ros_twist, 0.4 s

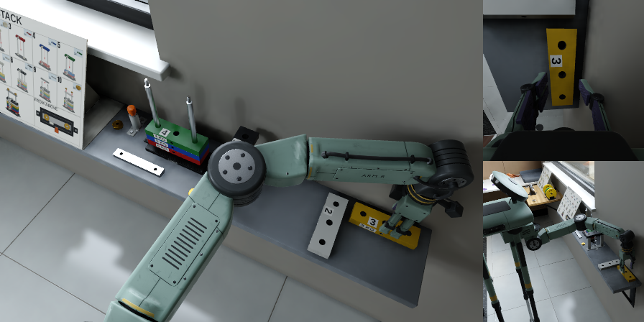R 716 -424 59, 8 -1 -100, 98 -16 8, 56. Base. Camera 262 -176 806, 54 15 -83, 30 -95 2

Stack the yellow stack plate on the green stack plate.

twist: {linear: {x: -0.001, y: -0.001, z: -0.074}, angular: {x: 0.00, y: 0.00, z: 0.00}}
gripper: {position: 0.056}
cmd_vel: {linear: {x: 0.000, y: 0.000}, angular: {z: 0.000}}
